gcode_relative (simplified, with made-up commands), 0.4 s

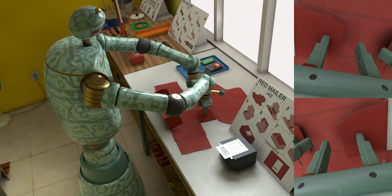R 582 -70 820, 3 30 -95, -4 -95 -30, 46. L 589 33 810, -1 -31 -95, -5 -95 31, 46. Base. Camera 109 -1281 1845, 12 81 -58, 96 -24 -13

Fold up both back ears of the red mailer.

T1 G91 G1 X0.4 Y1.9 Z-5.0 A-0.2 B0.1 C0.0 S45.8
T2 G91 G1 X0.0 Y0.0 Z0.0 A0.0 B0.0 C0.0 S46.2
